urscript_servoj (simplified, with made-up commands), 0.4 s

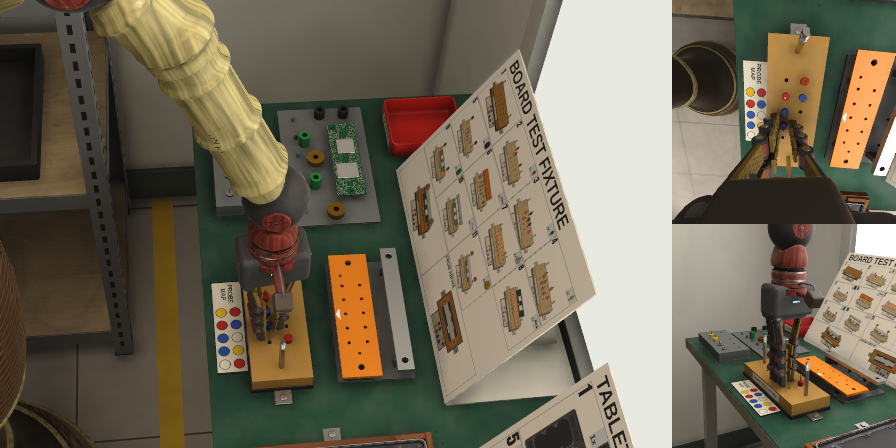R joints 35 25 40 93 0 23 -101, 452 -294 52, -1 1 -100, 91 -41 -1, 14. Torso joints 263. Camera -51 -949 1386, 41 44 -80, 79 -61 7
servoj([0.6099, 0.4328, 0.6896, 1.6190, 0.0026, 0.4065, -1.7562])
rq_move(227)
set_torso([0.263])

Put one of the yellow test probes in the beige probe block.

servoj([0.6103, 0.4134, 0.6834, 1.6296, 0.0026, 0.4212, -1.7567])
rq_move(228)
